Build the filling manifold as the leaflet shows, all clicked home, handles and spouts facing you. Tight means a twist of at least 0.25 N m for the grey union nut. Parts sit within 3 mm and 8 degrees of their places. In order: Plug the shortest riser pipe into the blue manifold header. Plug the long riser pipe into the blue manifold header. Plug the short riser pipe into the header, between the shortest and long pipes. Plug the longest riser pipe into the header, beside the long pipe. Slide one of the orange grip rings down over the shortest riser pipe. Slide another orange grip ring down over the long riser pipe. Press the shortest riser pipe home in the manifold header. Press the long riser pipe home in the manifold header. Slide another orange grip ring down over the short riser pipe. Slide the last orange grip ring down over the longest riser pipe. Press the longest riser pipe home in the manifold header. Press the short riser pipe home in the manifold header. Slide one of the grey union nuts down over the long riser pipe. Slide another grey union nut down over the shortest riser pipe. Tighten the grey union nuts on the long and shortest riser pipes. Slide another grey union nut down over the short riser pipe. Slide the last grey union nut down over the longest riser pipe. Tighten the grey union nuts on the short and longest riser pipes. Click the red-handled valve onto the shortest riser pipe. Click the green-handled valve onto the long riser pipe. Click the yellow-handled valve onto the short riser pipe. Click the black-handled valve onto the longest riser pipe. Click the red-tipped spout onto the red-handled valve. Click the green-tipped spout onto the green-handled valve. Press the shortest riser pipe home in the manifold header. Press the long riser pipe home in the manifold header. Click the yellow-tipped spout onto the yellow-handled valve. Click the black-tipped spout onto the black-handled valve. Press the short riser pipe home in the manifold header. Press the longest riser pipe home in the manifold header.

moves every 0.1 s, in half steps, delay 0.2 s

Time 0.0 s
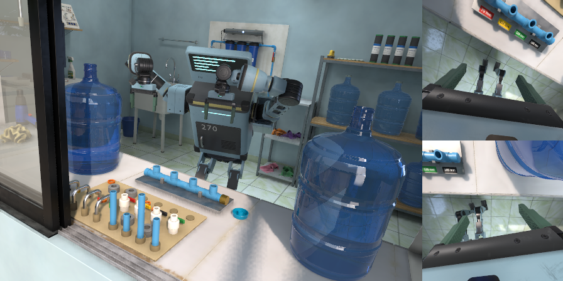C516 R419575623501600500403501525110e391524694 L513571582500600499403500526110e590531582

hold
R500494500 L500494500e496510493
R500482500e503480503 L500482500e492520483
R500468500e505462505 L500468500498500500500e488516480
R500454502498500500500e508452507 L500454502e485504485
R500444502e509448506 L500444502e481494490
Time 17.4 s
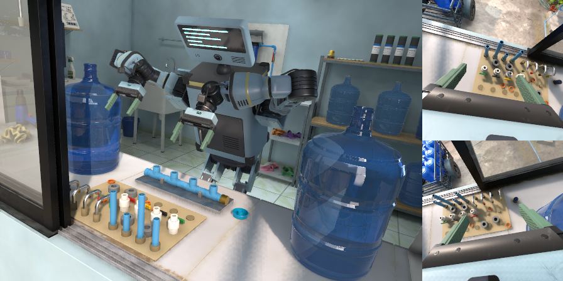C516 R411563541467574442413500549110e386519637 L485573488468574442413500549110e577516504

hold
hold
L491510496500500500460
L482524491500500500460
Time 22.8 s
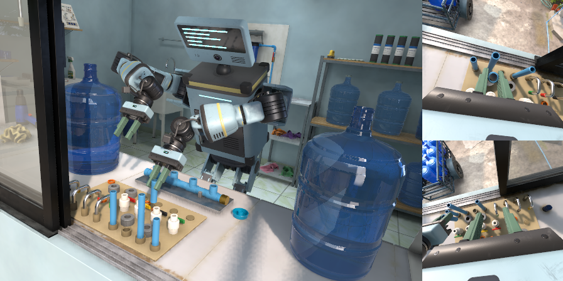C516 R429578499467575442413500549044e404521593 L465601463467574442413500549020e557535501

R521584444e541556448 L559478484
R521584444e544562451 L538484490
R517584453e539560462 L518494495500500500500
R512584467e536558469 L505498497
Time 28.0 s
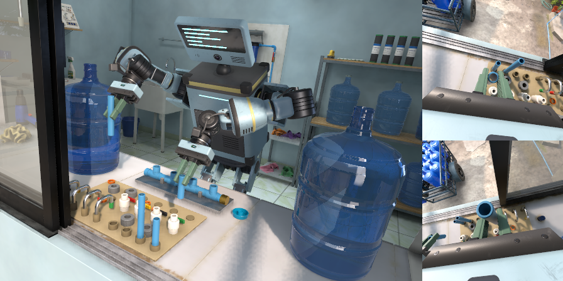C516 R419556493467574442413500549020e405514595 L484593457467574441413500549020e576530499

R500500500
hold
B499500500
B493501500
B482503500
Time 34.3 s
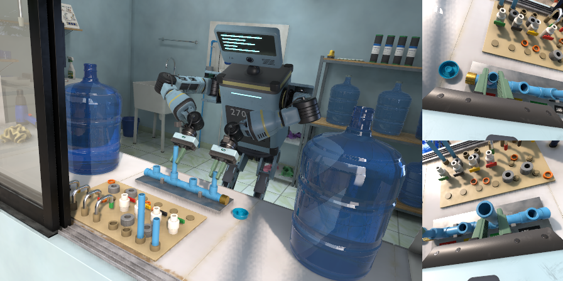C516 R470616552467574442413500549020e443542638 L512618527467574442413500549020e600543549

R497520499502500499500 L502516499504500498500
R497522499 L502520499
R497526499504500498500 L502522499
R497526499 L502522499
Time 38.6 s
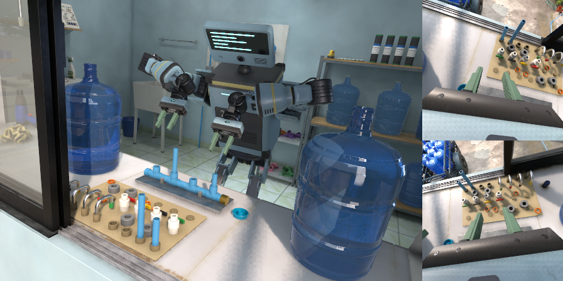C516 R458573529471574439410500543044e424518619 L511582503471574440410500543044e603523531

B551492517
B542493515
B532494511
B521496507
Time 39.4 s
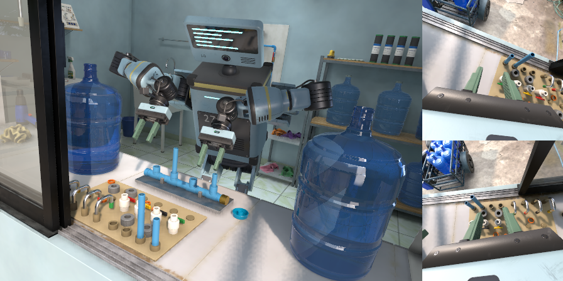C516 R448573490476574438407500536044e407518578 L504583469477575438407500536044e593523506

hold
hold
hold
hold
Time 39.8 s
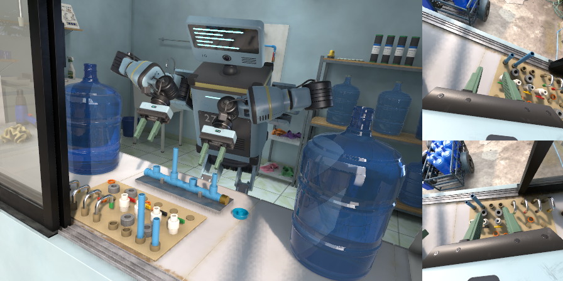C516 R448573491476574437407500536044e407518579 L504583470477575438407500536044e593523506

R500500500
hold
hold
L492508496
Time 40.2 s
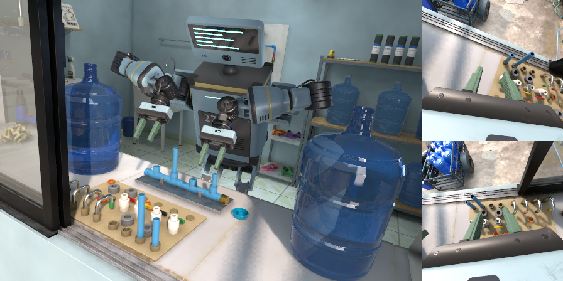C516 R448573491476574437407500536044e407519579 L504583470477575438407500536044e593523506

L482518491500502500500
R500500500 L469536483500506500500
L456550476500506500500
L446560471500508500500
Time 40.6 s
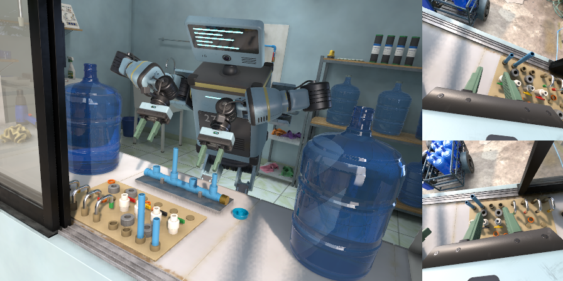C516 R448573491476574437407500536044e407519579 L502585469476575438407500536044e591524506

L439566469498508501500e441540494
L439566469498508501500e438542497
L439566469500510500500e441546500
L441568469501508502500e442552504
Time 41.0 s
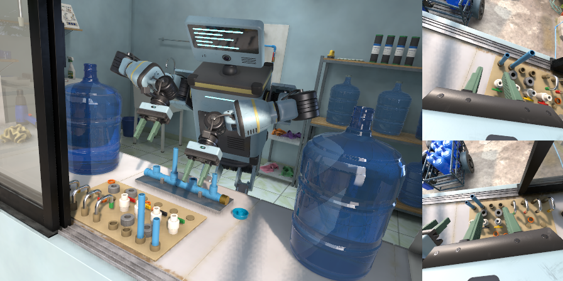C516 R448573491476574437407500536044e407518579 L491598463473575439409501541044e580533504

L446564471499508503500e446550507
L460560480498506501500e454546509
L474550485498504501500e469538508
L487534492
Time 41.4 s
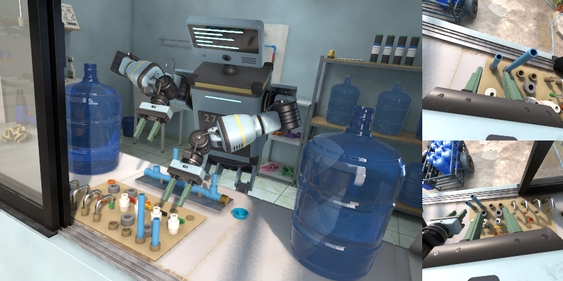C516 R448573491476574437407500536044e407518579 L478612457469575441412500547044e566544505

L495520497
L500508500
hold
hold
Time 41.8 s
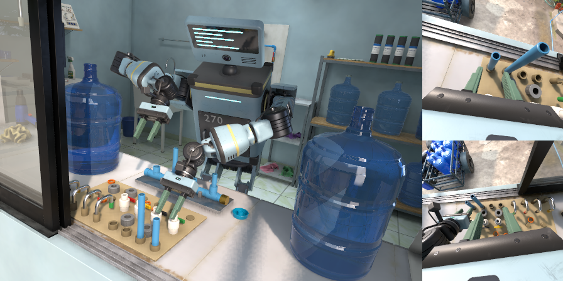C516 R448573491476574437407500536044e407518579 L474620455468574441413500549044e561550506

hold
hold
L496506493
L492512484
L487520473502500499500
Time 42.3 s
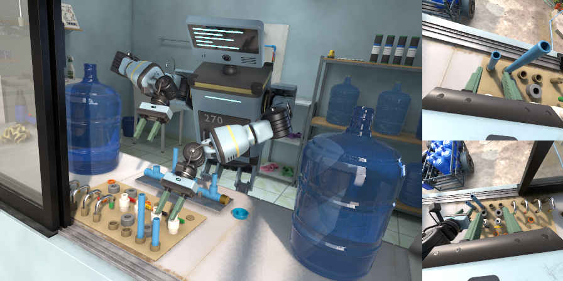C516 R448573491476574437407500536044e407518579 L474621454467574441413500549044e562550506

L482524466
L482524466
L484520470
L489514478
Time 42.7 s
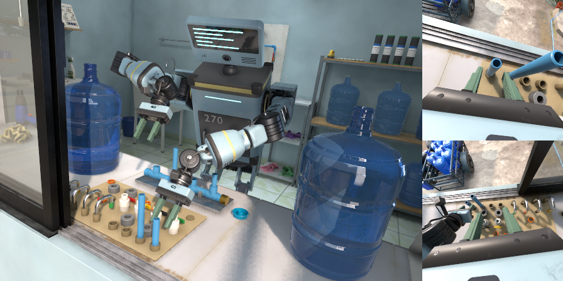C516 R448573491476574437407500536044e407518579 L471626448468575442413500549044e556555508

L491508486
hold
L499502498
hold
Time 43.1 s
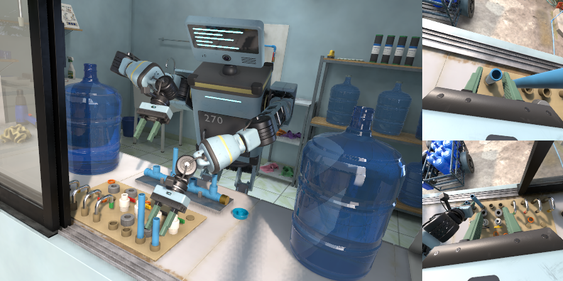C516 R448573491476574437407500536044e407518579 L468628444468575442413500549044e550560511

L500500500500500500460
L500500500500500500460
L500500500500500500460
L500500500500500500473
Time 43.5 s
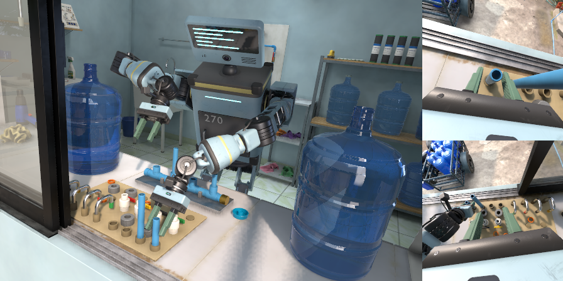C516 R448573491476574437407500536044e407518579 L469628444468575442413500549034e550560511

hold
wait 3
L500492500
L500480500
L500462500e510468492
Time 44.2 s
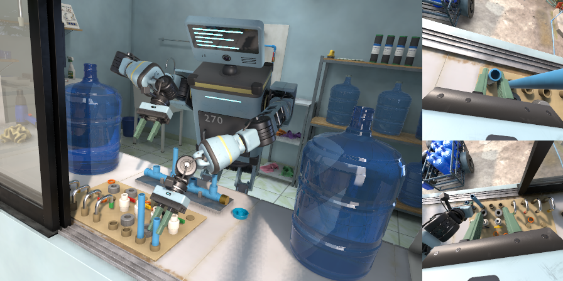C516 R448573491476574437407500536044e407518579 L468628444468575442413500549020e550560511

R502502499 L503446501
R504512492 L512432504500498500500
R509528482500502500500 L527424510500496500500
R517550467500506500500 L541418516500494500500e556432479
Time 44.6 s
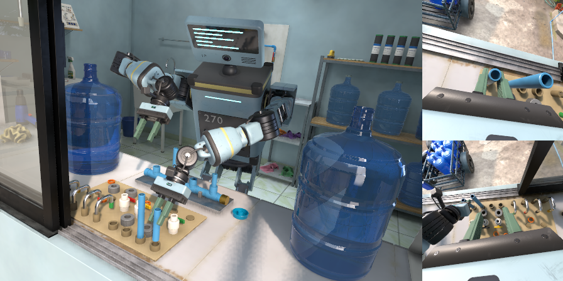C516 R449573491476574437407500536044e407519579 L469619444468575442413500549020e552554510

R522566453500508500500 L552418518500494500500e566430482
R527578447500508500500 L559420520500492500500e570436488
R528582444500508500500 L560422522500492500500e565442493
R527582443500508500500 L560420522500492500500e563446498
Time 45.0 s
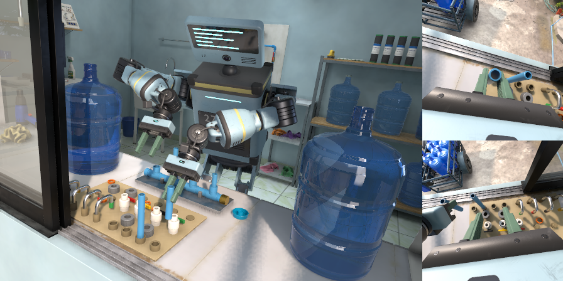C516 R452586483473574439408500540044e413524571 L479601448470574440410500545020e564540505

R528582444500506500500 L559422520502492499500e560448503
R529586446500506500500 L557426519502492499500e558450508
R525584448498508501500 L552430518500492500500
R520574458497506499500 L540446514500494500500
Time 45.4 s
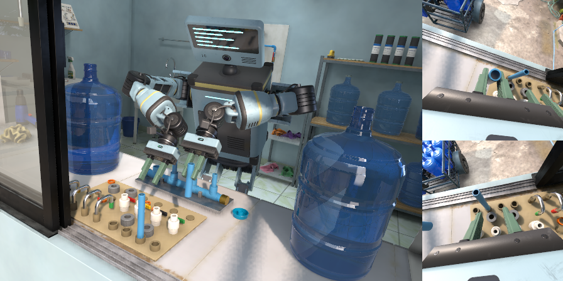C516 R459604470470575441411499545044e425536559 L492583452474574438408500539020e579528505

R514562472499504498500 L527468510502496499500
R506540485e527526491 L510486505
R503524495e513510496
hold
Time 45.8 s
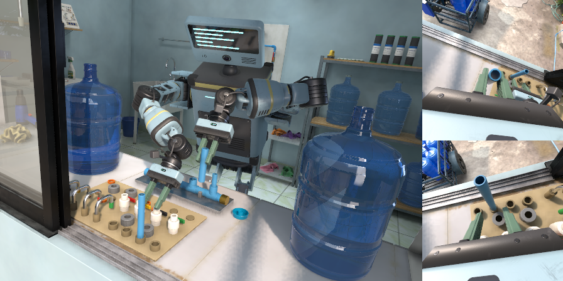C516 R463619462467575442413500549044e437549553 L500573455476574437406500535020e588521506

R500504500
hold
R500500500
hold
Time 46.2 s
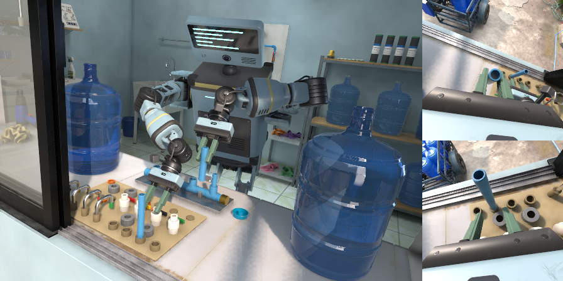C516 R463621462468574442413500549044e439551552 L500573455476574437406500535020e588521506

hold
R496506493
R491512484
R487520473
R483526468
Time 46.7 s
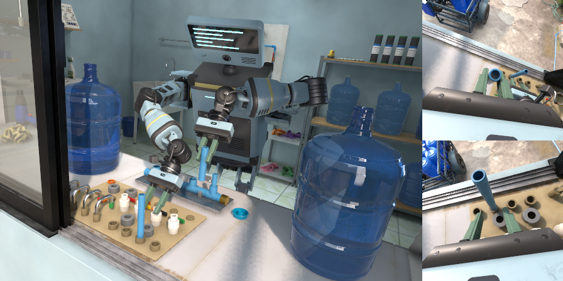C516 R462622461468574442413500549044e439551552 L500573455476574437406500535020e588521506

R483524468
R484520470
R488514477
R491508486
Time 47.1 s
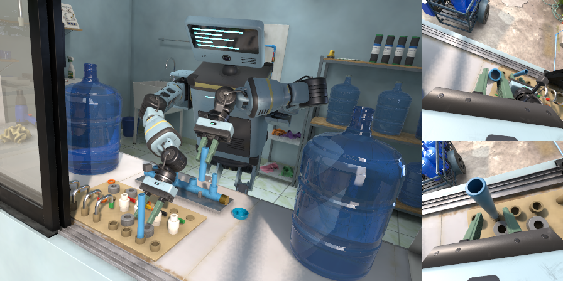C516 R458627454468574442413500549044e444557551 L500573455476574438406500535020e588521506

R496502493
hold
hold
R500500500501500502460
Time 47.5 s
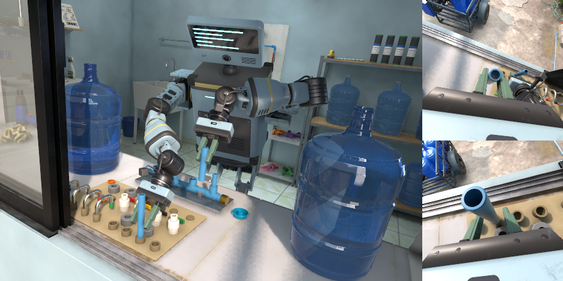C516 R457629451468574442413500549044e449560551 L500573455476574437406500535020e588521506

R500500500501500502460
R500500500500500500460
R500500500
hold
hold
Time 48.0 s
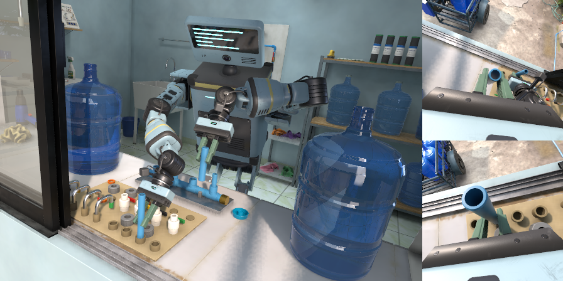C516 R457629451467574442413500549020e449561551 L500573455476574437406500535020e588521506

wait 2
R500492500
R500480500
R500460500
R499446504e477458501
R492430513500498500500e460442505
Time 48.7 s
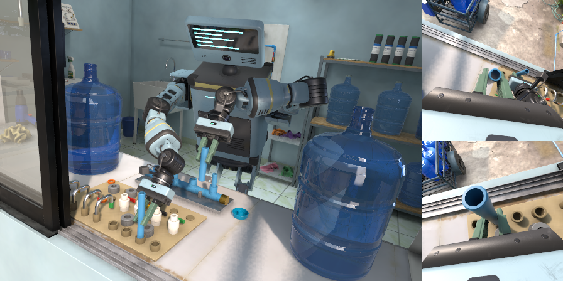C516 R457627451467574442413500549020e448559551 L500573455476574438406500535020e588521506

R486424528500496500500e440436516
R476420542500492500500e421434528 L500500500
R471422554500490500500e416434538
R467422559500490500500e420436543
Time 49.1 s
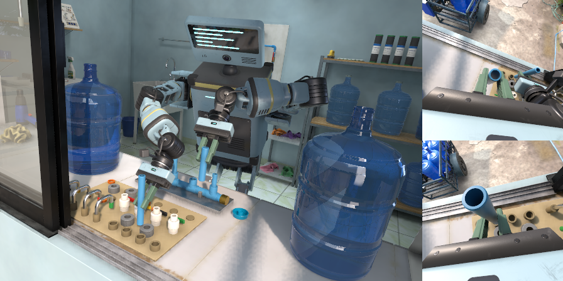C516 R455612454468574441412500547020e439548552 L500573455476574438406500535020e588521506

R469424559502490499500e428440549
R470428556502490499500
R473432551500492500500
R479450539500494500500
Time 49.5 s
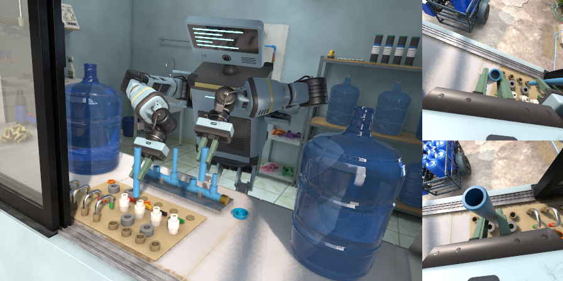C516 R449595467473574438408500540020e421534562 L500573455476574438406500535020e588521506

R485468526502496499500
R493484511502498499500
R499496503
hold
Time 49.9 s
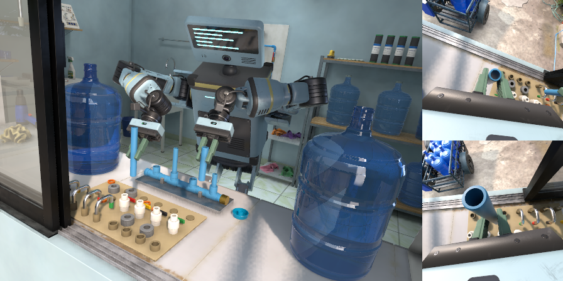C516 R444584476476574437407500536020e412527571 L500573455476574437406500535020e588521506

hold
B499500500
B490500497
B475500492
L503496508498500501500 B464500488
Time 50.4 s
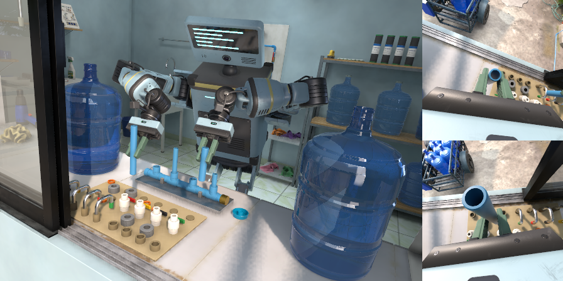C516 R444583476476574438406500535020e411527571 L500573455476574438406500535020e588521507

B461499487
B469499490
B485500495
B492499497
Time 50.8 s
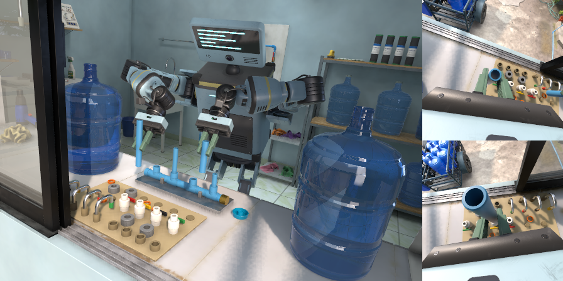C516 R444582495474574438408500539020e415527588 L500572472474574438408500539020e589521518

L498508488 B485495494
B470491489
B456488485
B447487483
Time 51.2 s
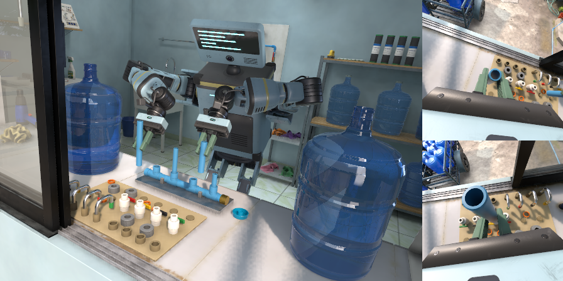C516 R443585500473575440409500540020e416527597 L498575476473575439408500540020e589521524

B443486481
B444486481
B448487482
B455488484
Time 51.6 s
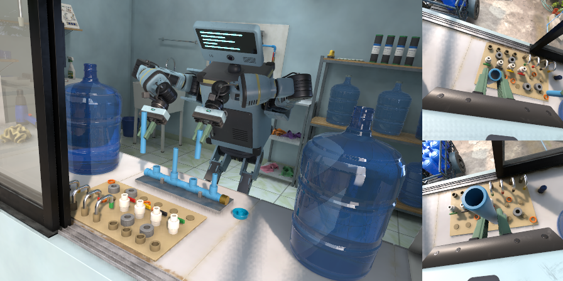C516 R440583532470574440411500545020e417527626 L493573505470574440411500545020e587521544

B466491488
B479494493
hold
hold
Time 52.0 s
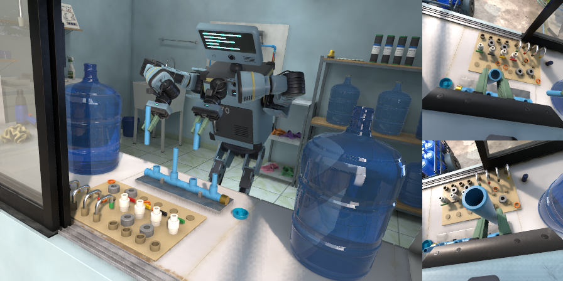C516 R438582556467574441413500549020e420527652 L490572526467574441413500549020e585521562

hold
hold
hold
hold
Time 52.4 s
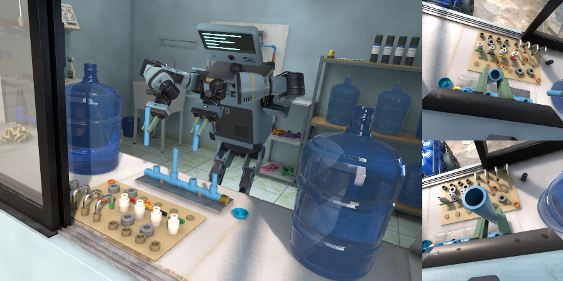C516 R438583554467575442413500549020e420527654 L490574525467574442413500549020e585521563

hold
hold
hold
hold
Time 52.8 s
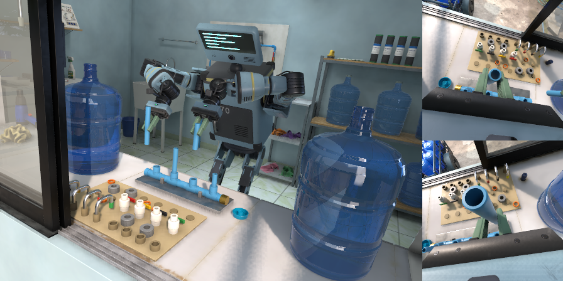C516 R438583555467574442413500549020e420527654 L490573526467574442413500549020e585521563

R508512507 L501512506
R516530514 L500530513
R528556524 L501554524
R536572531 L502572535
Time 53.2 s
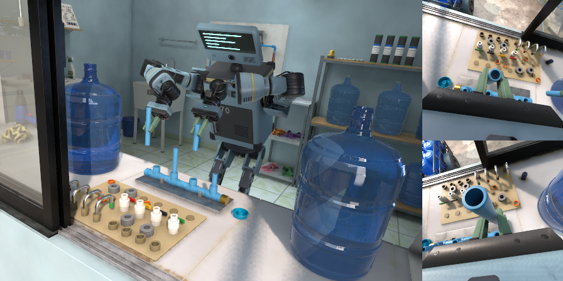C516 R439585556467574442413500549020e420527654 L490575527467574442413500549020e585521563

R536574531e500530491 L503584541e488532495
R529564526e503526492 L502586539e483534493
R517544516e502520495 L501576533502500499500e484534495
R507526505 L500564527e485532497
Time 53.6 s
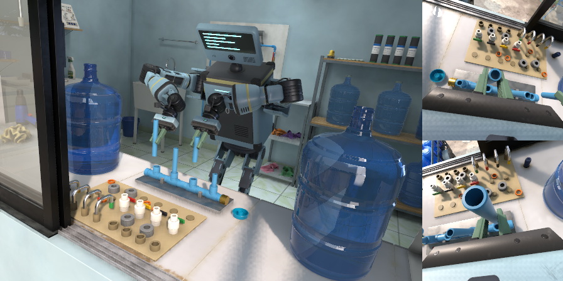C516 R446600562467574442413500549020e420533653 L491591534467574441413500549020e584527562

R503510501 L500540513e490520498
L501524506
L501508502
hold
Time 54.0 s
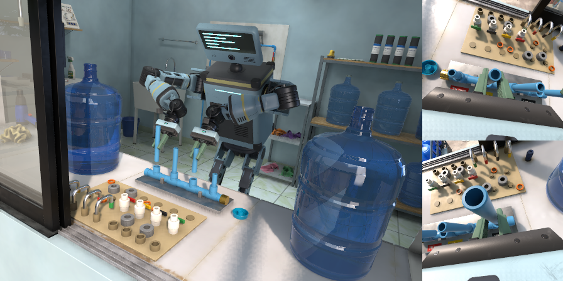C516 R448605564467574442413500549020e420537652 L491603539467574442413500549020e581534561

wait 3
R500506500 L500508500
R499516498 L499516498
R499526498498500501500 L499526498499500498500
R500530500 L499530498
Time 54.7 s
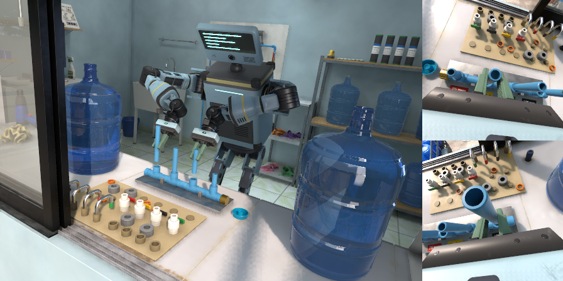C516 R448605564467574442413500549020e420537652 L491604539467574442413500549020e581535561

R500530500 L500530500
R500526500 L500526500
R500518500 L500518500
R500522500 L501516497
